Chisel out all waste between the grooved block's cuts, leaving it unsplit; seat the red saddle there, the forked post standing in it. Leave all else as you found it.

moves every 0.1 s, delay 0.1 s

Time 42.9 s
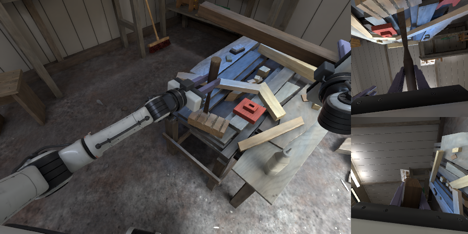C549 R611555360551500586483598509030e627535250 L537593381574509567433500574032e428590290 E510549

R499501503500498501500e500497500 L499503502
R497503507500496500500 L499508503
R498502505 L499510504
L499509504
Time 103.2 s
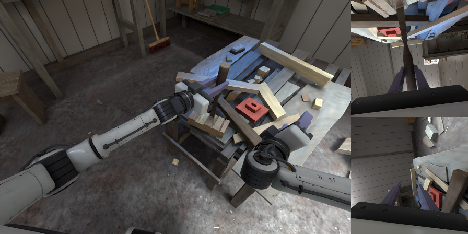C549 R592599332575521563467594508058e609576256 L544594378577508563436500577032e431590291 E510549

R476545498489509495500e447541496
R476545500489509496500e446530500
R478544501490508496500e447524499
R481543501491507497500e448521495
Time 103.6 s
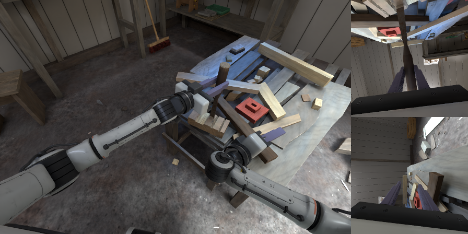C549 R583619331584525547473596497058e586595255 L544594378577508563436500577032e431590291 E510549

R488541501494504498500e457517490
R496539502497501500500e469512487
R501527502e484507490
R501511502e495503496
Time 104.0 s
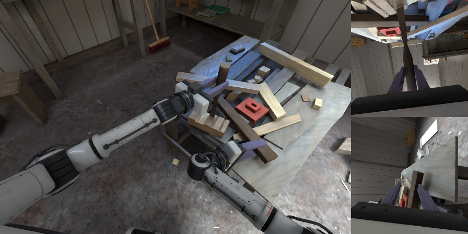C549 R578637331589526538476597489058e567603251 L544594378577508563436500577032e431590291 E510549

Re501501499
hold
hold
R511505505501500499500
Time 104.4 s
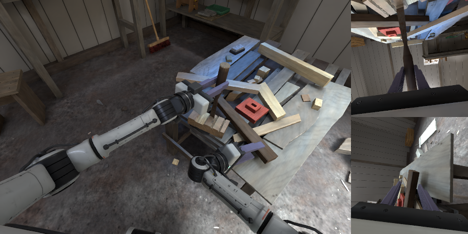C549 R578639332588527538476596489058e565603250 L544594378577508563436500577032e431590291 E510549

R526511511
R531512512
R526510511
R521507509
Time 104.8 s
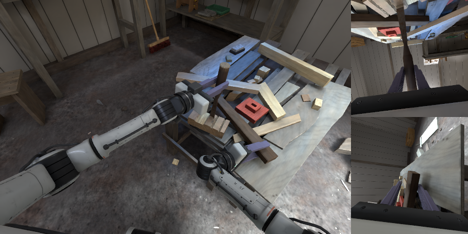C549 R585642334589525538477597490058e568603251 L544594378577508563436500577032e431590291 E510549

R518505508
R516505507
R515505507
R511503505
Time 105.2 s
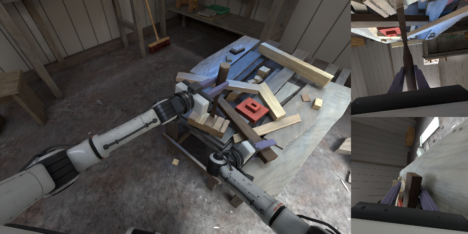C549 R595646339589525539477597490058e571601252 L544594378577508563436500577032e431590291 E510549

hold
hold
R500500500500500499460
R500501500500500499460
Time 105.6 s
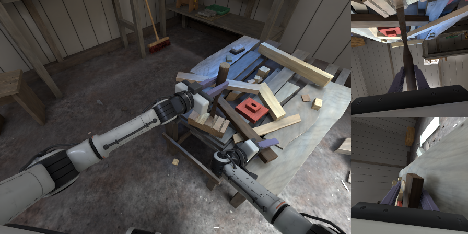C549 R598646340589525539477597490058e572601253 L544594378577508563436500577032e431590291 E510549

R500500500500500500460
hold
R500500500500500500460
R500500500500500500490
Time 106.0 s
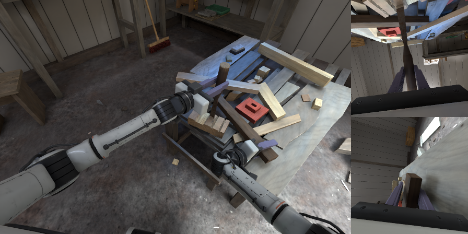C549 R598647340589525538477597490034e572601253 L544594378577508563436500577032e431590291 E510549

R499501500500499500490
R499501500500499501490
R499501500500500501490
hold
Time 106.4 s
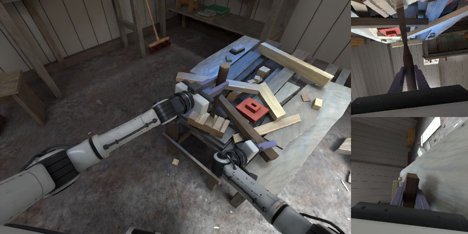C549 R598646340589524539478597491030e572601253 L544594378577508563436500577032e431590291 E510549

hold
R500501500499499500500
hold
R499501500
